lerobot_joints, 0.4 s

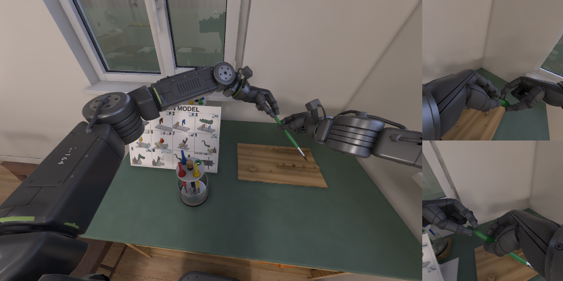R joints 115 63 -112 130 41 -56 139, 541 -165 1103, 44 62 -65, 82 -58 0, 14, tips 12 25 105, 20 51 105, 5 51 106, -8 34 51, -18 33 46. L joints 93 14 -87 66 132 -46 19, 563 -132 1128, -50 -63 -59, -79 61 3, 3, tips 13 -31 105, 20 -44 106, 6 -48 106, -8 -34 55, -18 -33 50. Torso joints 723. Base. Camera 136 10 1397, 71 10 -69, 14 -99 0
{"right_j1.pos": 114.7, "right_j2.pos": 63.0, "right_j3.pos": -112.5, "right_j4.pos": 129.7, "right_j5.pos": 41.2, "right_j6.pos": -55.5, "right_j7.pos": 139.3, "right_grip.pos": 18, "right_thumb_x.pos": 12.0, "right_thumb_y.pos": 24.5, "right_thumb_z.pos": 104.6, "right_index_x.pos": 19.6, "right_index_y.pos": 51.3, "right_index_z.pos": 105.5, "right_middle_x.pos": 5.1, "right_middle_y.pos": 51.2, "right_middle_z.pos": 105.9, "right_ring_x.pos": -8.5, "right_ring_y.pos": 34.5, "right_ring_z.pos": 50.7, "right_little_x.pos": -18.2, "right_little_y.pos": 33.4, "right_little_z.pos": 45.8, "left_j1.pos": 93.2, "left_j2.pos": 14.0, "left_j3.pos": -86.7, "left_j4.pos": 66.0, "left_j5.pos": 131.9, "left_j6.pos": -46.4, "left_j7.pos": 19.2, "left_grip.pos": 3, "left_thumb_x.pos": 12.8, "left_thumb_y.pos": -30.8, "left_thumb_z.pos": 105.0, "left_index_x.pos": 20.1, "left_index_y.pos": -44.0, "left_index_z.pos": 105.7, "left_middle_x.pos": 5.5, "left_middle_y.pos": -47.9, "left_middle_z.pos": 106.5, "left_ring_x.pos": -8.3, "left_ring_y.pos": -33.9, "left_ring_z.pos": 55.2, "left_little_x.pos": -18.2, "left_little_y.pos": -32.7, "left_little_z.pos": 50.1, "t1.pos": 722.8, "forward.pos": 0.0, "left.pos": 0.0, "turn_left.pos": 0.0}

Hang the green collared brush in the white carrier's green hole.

{"right_j1.pos": 114.7, "right_j2.pos": 63.0, "right_j3.pos": -112.5, "right_j4.pos": 129.7, "right_j5.pos": 41.2, "right_j6.pos": -55.6, "right_j7.pos": 139.3, "right_grip.pos": 21, "right_thumb_x.pos": 11.8, "right_thumb_y.pos": 22.4, "right_thumb_z.pos": 104.7, "right_index_x.pos": 19.6, "right_index_y.pos": 53.5, "right_index_z.pos": 105.6, "right_middle_x.pos": 5.1, "right_middle_y.pos": 52.4, "right_middle_z.pos": 105.9, "right_ring_x.pos": -8.5, "right_ring_y.pos": 34.4, "right_ring_z.pos": 50.1, "right_little_x.pos": -18.3, "right_little_y.pos": 33.4, "right_little_z.pos": 45.2, "left_j1.pos": 93.2, "left_j2.pos": 14.0, "left_j3.pos": -86.7, "left_j4.pos": 66.1, "left_j5.pos": 131.9, "left_j6.pos": -46.4, "left_j7.pos": 19.2, "left_grip.pos": 0, "left_thumb_x.pos": 12.7, "left_thumb_y.pos": -36.1, "left_thumb_z.pos": 103.7, "left_index_x.pos": 19.3, "left_index_y.pos": -42.0, "left_index_z.pos": 104.9, "left_middle_x.pos": 5.5, "left_middle_y.pos": -41.1, "left_middle_z.pos": 104.5, "left_ring_x.pos": -8.3, "left_ring_y.pos": -33.9, "left_ring_z.pos": 53.2, "left_little_x.pos": -17.4, "left_little_y.pos": -32.7, "left_little_z.pos": 47.6, "t1.pos": 722.8, "forward.pos": 0.1, "left.pos": 0.0, "turn_left.pos": 0.0}
